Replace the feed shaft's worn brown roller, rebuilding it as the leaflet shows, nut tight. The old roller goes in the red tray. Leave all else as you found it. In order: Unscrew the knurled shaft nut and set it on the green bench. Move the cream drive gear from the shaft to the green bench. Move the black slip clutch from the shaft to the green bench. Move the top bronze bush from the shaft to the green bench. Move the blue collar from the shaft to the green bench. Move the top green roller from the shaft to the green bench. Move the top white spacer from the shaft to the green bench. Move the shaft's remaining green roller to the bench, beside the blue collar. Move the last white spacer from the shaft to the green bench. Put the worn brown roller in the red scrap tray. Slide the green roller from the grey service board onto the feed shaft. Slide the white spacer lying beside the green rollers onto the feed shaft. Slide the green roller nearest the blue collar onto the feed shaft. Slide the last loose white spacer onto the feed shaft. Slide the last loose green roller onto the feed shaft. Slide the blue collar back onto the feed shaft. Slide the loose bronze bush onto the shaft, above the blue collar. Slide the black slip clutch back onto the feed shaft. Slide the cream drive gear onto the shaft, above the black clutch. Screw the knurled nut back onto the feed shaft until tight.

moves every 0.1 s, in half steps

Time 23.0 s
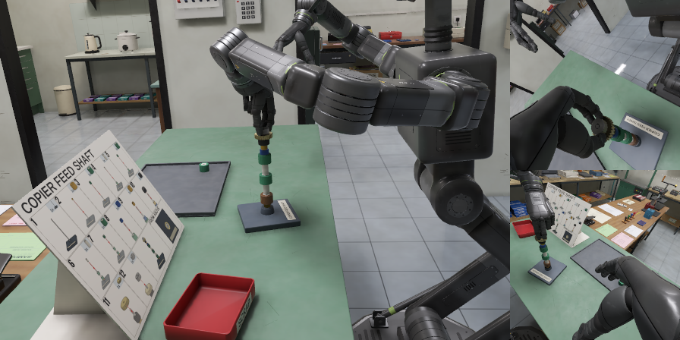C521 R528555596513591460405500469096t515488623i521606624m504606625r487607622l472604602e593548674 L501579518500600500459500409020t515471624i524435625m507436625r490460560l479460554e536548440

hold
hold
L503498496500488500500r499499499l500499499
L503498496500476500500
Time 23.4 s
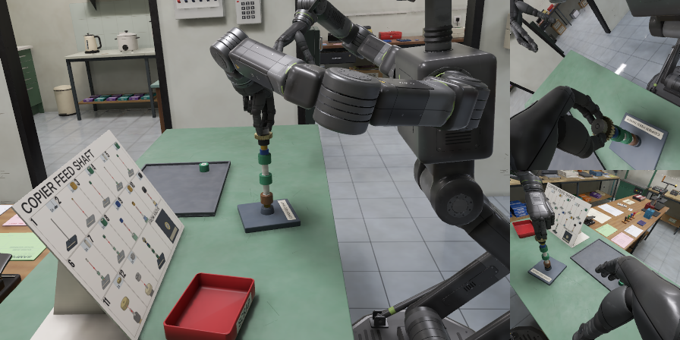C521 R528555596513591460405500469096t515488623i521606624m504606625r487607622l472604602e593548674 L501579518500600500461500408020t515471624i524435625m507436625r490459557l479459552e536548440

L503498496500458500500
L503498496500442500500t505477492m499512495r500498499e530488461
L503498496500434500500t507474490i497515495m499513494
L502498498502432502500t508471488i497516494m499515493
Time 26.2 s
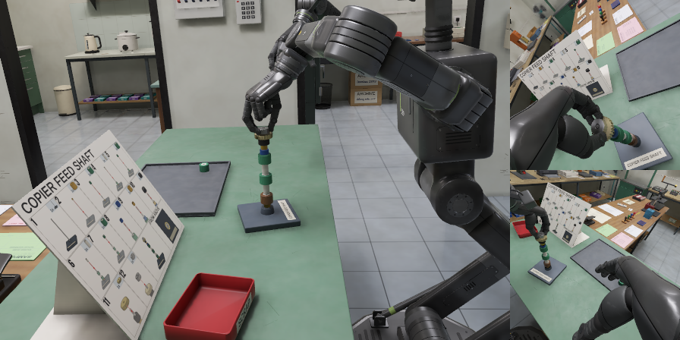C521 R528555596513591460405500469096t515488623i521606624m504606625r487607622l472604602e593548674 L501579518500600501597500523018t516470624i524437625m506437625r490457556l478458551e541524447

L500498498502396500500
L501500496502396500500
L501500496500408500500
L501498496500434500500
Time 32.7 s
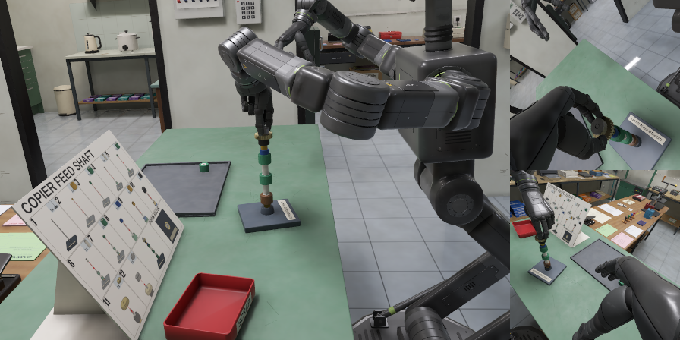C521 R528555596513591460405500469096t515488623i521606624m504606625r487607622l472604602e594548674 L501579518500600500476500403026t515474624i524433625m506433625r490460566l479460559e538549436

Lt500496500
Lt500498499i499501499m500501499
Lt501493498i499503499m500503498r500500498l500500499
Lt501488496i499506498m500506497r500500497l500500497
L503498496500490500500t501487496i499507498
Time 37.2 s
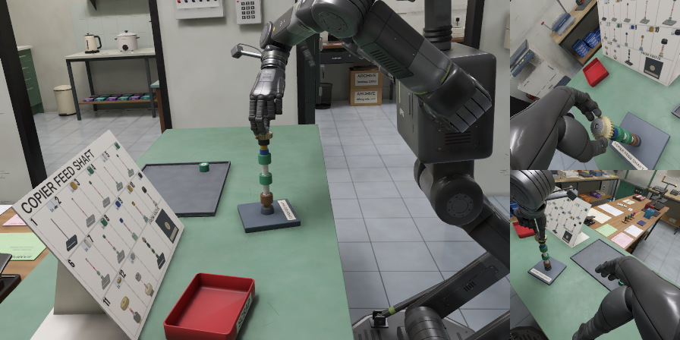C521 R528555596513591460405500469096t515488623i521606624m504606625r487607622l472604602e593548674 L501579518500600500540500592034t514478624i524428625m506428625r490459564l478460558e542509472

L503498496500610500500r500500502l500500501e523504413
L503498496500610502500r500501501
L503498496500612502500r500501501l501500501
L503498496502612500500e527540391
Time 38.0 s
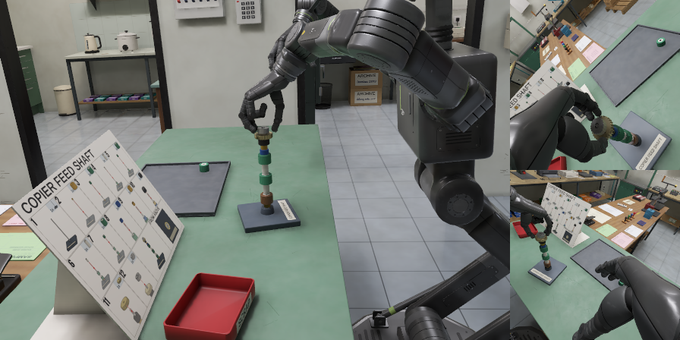C521 R528555596513591460405500469096t515488623i521606624m504606625r487607622l472604602e593548674 L502578518500600499595500469035t514478624i524428625m507428625r490460566l479461560e550523435

L499498496502600498500
L498498498502598500500e494568466
L498498500502602500500e471592482
L498500498500606500500e457594502
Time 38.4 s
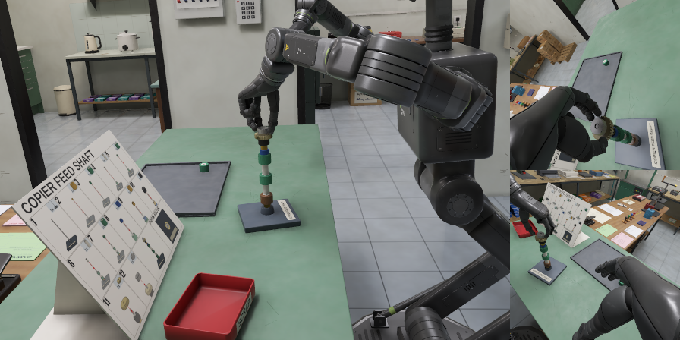C521 R528555596513591460405500469096t515488623i521606624m504606625r487607622l472604602e593548674 L502578518500600500555500417035t514478624i524428625m507428625r490460566l479461560e549537428

L498500498500610500500
L500500498500606500500
L500498500502588500500
L502498500500564500500
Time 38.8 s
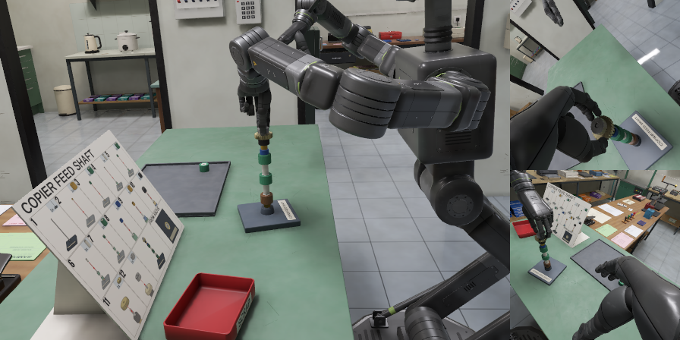C521 R528555596513591460405500469096t515488623i521606624m504606625r487607622l472604602e593548674 L501578517500600500497500400035t514478624i524428625m507428625r490460566l479461560e541548433

L502498500500534500500
hold
hold
Lt501498500i500503500m500503500
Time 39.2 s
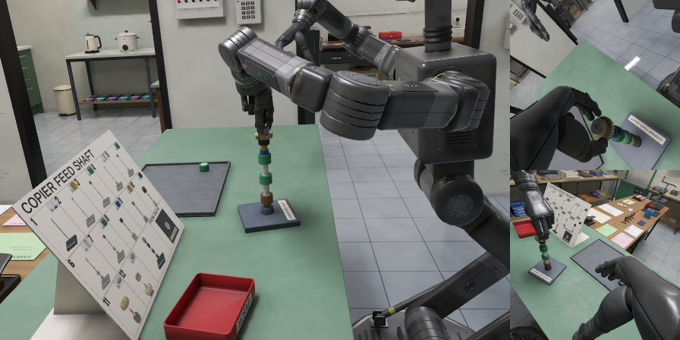C521 R528555596513591460405500469096t515488623i521606624m504606625r487607622l472604602e593548674 L501578518500600500476500403035t514478624i524428625m507428625r490460566l479461560e538549436

Lt501496500i500504500m500505500
Li500504500m500505500
Li500504500m500505500
Lt500497500i500504500m500505500
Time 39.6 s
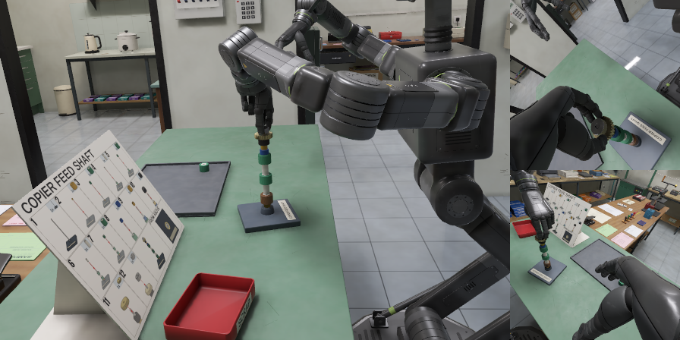C521 R528555596513591460405500469096t515488623i521606624m504606625r487607622l472604602e593548674 L501578518500600500476500403026t515474624i524433625m507433625r490460566l479461560e538549436

Li500504500
Lt500497501i500499500m499500500
Lt500499500i499501500m499502499
Lt500494498i499504499m500505498r500500498l500499498
Lt501489496i499507498m500508497r500500497l501500497
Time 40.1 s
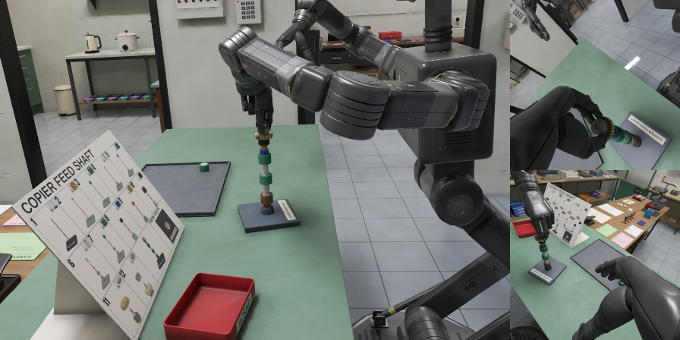C521 R528555596513591460405500469096t515488623i521606624m504606625r487607622l472604602e593548674 L501578518500600500476500403022t515472624i524434625m506435625r490460565l478461559e538549436

L500500498500496500500t501488497i499508498m500508497r500500497l501499497
L500498498500480500500t501488497m500508497r500500497l501499497
L503498496500458500500r500500497
L503498496500426500500r500500497l500500498e538482460
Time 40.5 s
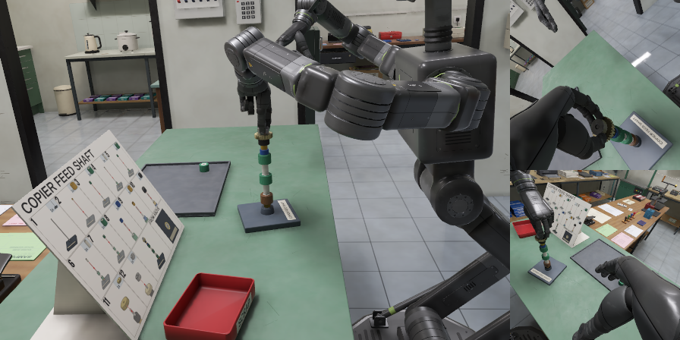C521 R528555596513591460405500469096t515488623i521606624m504606625r487607622l472604602e593548674 L501578518500600500494500400021t515471624i524435625m507436625r490460561l479460555e540548434

L503498496500404500500r500500497l500500498
L503498496500394500500e546458464
L505498497502396500500r500499497l500499498
L504498499502396500500
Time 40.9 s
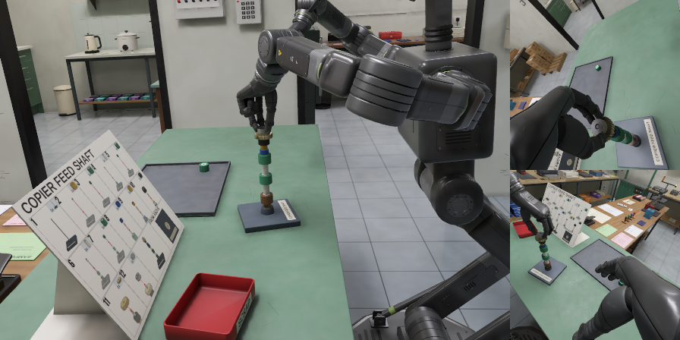C521 R528555596513591460405500469096t515488623i521606624m504606625r487607622l472604602e593548674 L501578518500600500558500419021t515471624i524435625m507435625r490460558l479459553e548542428

L504498499500398500500
L502498498500394500500r500499499l500499498
L502498498498390500500e480440553
L504498501498388502500
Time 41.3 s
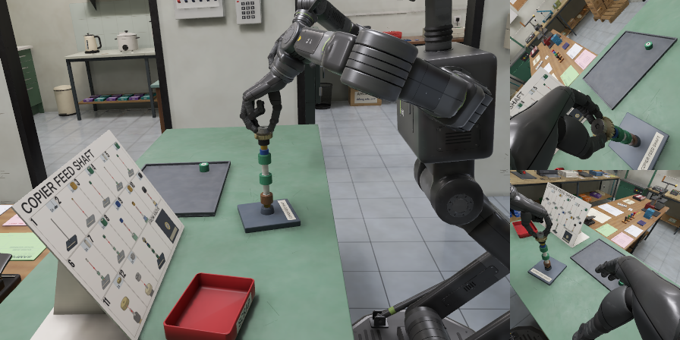C521 R528555596513591460405500469096t515488623i521606624m504606625r487607622l472604602e593548674 L501578518501600501597499476021t515471624i524435625m507435625r490459557l478458551e547533433

L504498501498386502500r499499499e467434589
L502498500500388500500
L502498498500386500500e468452604
L502498500498386500500e473454609
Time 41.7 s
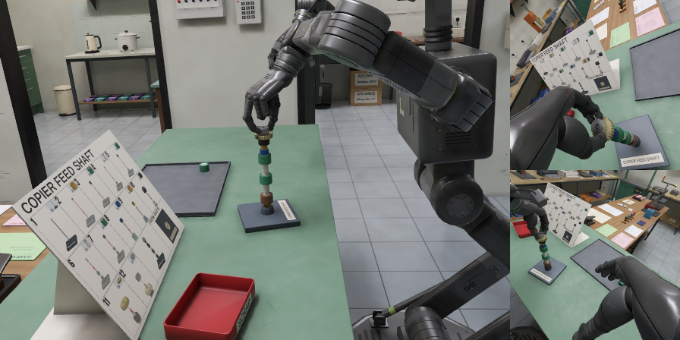C521 R528555596513591460405500469096t515488623i521606624m504606625r487607622l472604602e593548674 L501578518500600501588500548021t515471624i524435625m507435625r490458556l478458550e540522450

L502500500496388499500e492438615
L502498500498388498500e510430616
L502498498500388500500e510448608
L502498498500402500500
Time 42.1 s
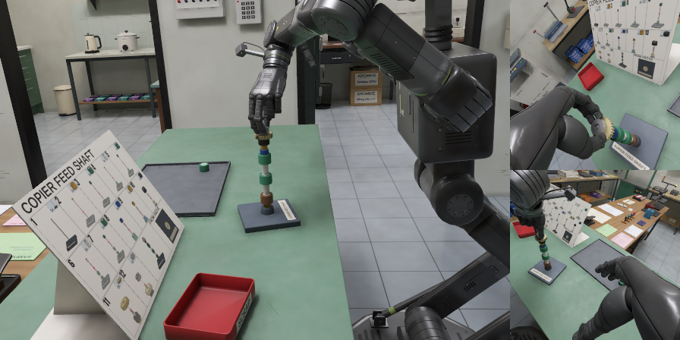C521 R528555596513591460405500469096t515488623i521606624m504606625r487607622l472604602e593548674 L501578518500600501540500592021t515471624i524436625m507435625r490458556l478458550e541511471

L502498498500428500500
L502498498500456498500
hold
hold
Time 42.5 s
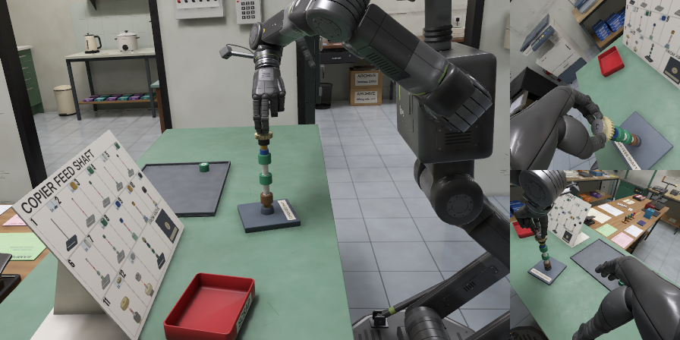C521 R528555596513591460405500469096t515488623i521606624m504606625r487607622l472604602e593548674 L501578518500600500506500600021t515471624i524435625m507435625r490458556l478458550e539512477

hold
Lt501492498i499504499m499505499r500499500
Lt500498500i500501500m500501500r500499500
Lt500501500i500499500m500499500r500501500
Lt500502500i500499500m500499500r500501500
Lt500502500i500498500m500498500
Lt500503500i500498500m500498500
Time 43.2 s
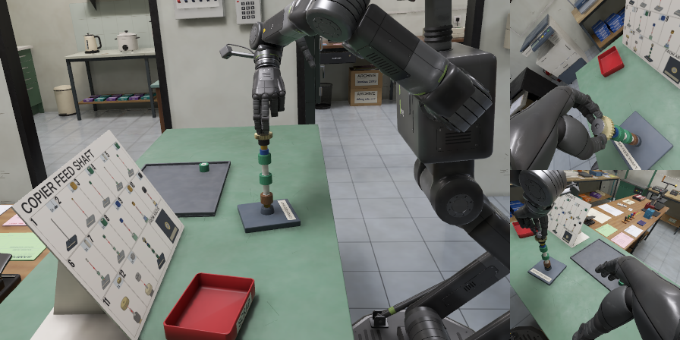C521 R528555596513591460405500469096t515488623i521606624m504606625r487607622l472604602e593548674 L501578519500600500506500600025t515473624i524433626m506433626r490458556l478458550e539512477

Lt500504500i500495499m500494499r500501502l500501501
Lt500504500m500496499r500501506l501502505
Li500497500m500497500l500501504
Ll501502504
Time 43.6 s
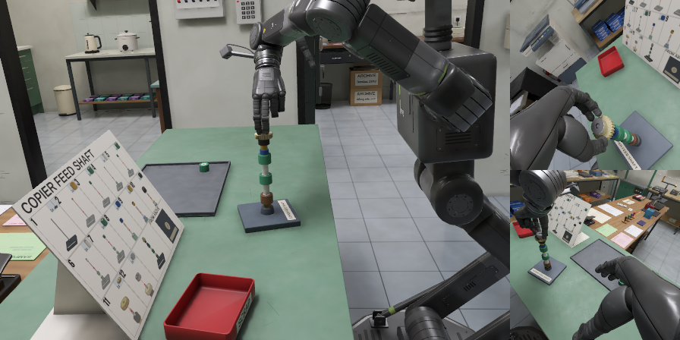C521 R528555596513591460405500469096t515488623i521606624m504606625r487607622l472604602e593548674 L501578519500600500506500600033t515477624i524429625m507428625r490459560l478460554e539512477

L500498498500506500500r500500502l500501504
L500498498500522500500r500500502l501501504e507492493
L502498498500546500500r500500502
L505498497500574502500r500500502
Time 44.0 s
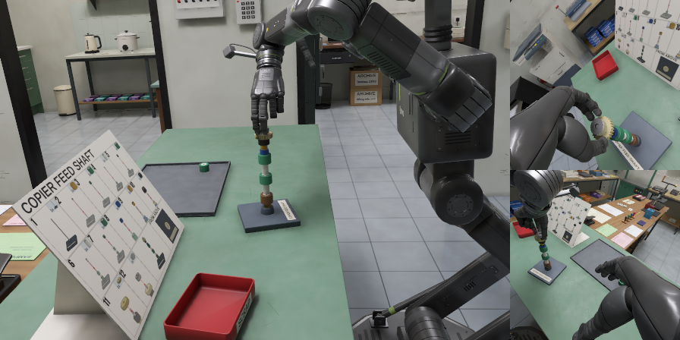C521 R528555596513591460405500469096t515488623i521606624m504606625r487607622l472604602e593548674 L501578519500600500520500598035t515478624i524428625m507428625r490459564l479461559e540511476

L505498497500596500500r500500502l500500501
L503498494500608500500e524498417
L503498496502612500500
L503498496502612500500
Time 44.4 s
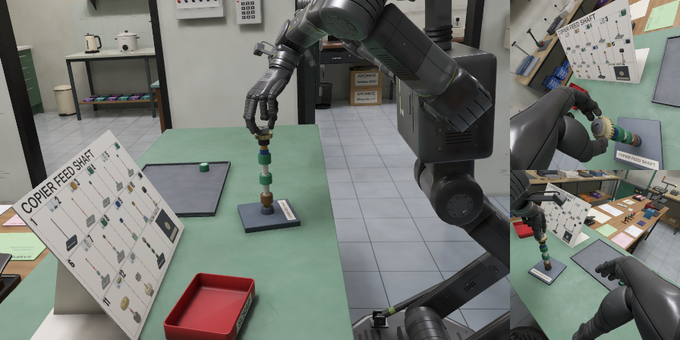C521 R528555596513591460405500469096t515488623i521606624m504606625r487607622l472604602e593548674 L501578518500600500578500563035t515478624i524428625m507428625r490459565l479461560e544511461

L503498496502612500500e526536393
L501498496500612500500
L501498496500610502500
L501500496500612500500e526566405
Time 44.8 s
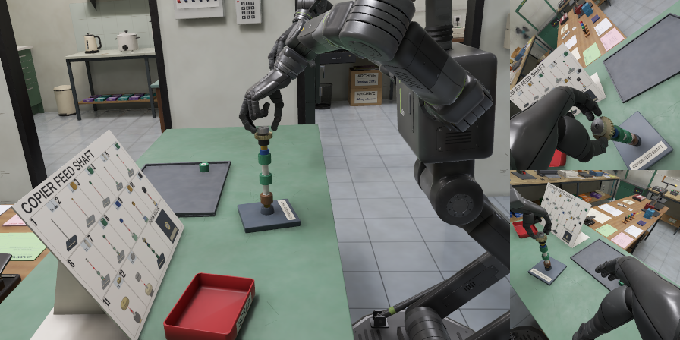C521 R528555596513591460405500469096t515488623i521606624m504606625r487607622l472604602e593548674 L502578518500600499600500494035t515478624i524428625m507428625r490459566l479461560e548520441

L501500496502610500500
L499498496502606500500
L498498498502600500500
L498498498502600498500e477584479
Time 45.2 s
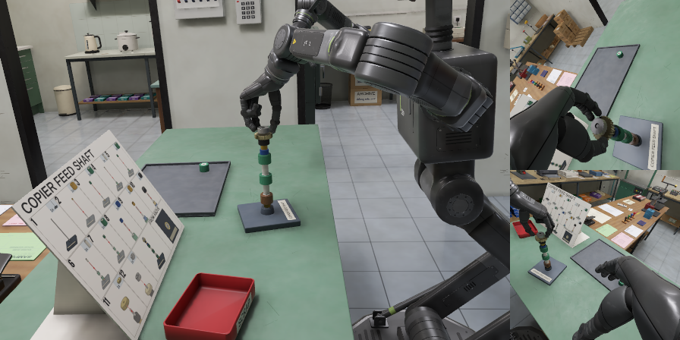C521 R528555596513591460405500469096t515488623i521606624m504606625r487607622l472604602e593548674 L502578518499600499572500430035t515478624i524428625m507428625r490459566l479461560e551532429

L498498500502604498500e460598496
L499500496500608498500
L498502498500610500500
L500498500502594500500
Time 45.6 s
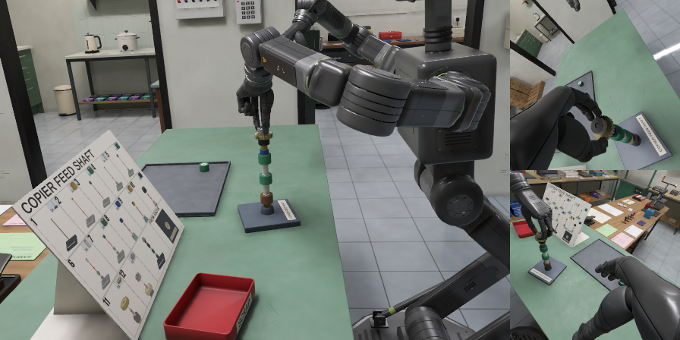C521 R528555596513591460405500469096t515488623i521606624m504606625r487607622l472604602e593548674 L501578517500600499510499401035t515478624i524428625m507428625r490459566l479461560e543547431

L502498502502572500500
L502498500500540500500
L502498498500518500500
hold
